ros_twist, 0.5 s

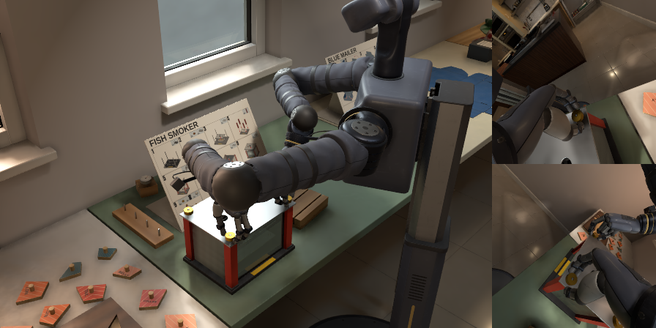R 264 108 184, 0 -1 -100, 24 97 -1, 28, tips 15 25 125, 24 67 126, 6 68 126, -10 42 57, -22 42 52. L 352 309 185, 0 0 -100, 97 -23 0, 28, tips 15 -26 125, 24 -68 125, 6 -69 125, -10 -42 56, -22 -42 51. Base. Camera -74 1307 1062, 30 -79 -53, -94 -35 -1

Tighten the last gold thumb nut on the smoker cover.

right_twist: {linear: {x: 0.003, y: 0.000, z: 0.000}, angular: {x: 0.01, y: 0.00, z: 1.60}}
right_gripper: {position: 0.033}
right_thumb: {thumb_x: 0.000, thumb_y: 0.000, thumb_z: 0.000}
right_index: {index_x: 0.000, index_y: 0.000, index_z: 0.001}
right_middle: {middle_x: 0.000, middle_y: 0.000, middle_z: 0.000}
right_ring: {ring_x: 0.000, ring_y: -0.004, ring_z: 0.012}
right_little: {little_x: 0.001, little_y: -0.003, little_z: 0.008}
left_twist: {linear: {x: 0.000, y: 0.000, z: 0.000}, angular: {x: 0.01, y: 0.01, z: 1.61}}
left_gripper: {position: 0.032}
left_thumb: {thumb_x: 0.000, thumb_y: 0.002, thumb_z: -0.001}
left_index: {index_x: 0.000, index_y: 0.000, index_z: 0.000}
left_middle: {middle_x: 0.000, middle_y: 0.000, middle_z: 0.000}
left_ring: {ring_x: 0.000, ring_y: 0.004, ring_z: 0.012}
left_little: {little_x: 0.000, little_y: 0.003, little_z: 0.008}
cmd_vel: {linear: {x: 0.000, y: 0.000}, angular: {z: 0.000}}
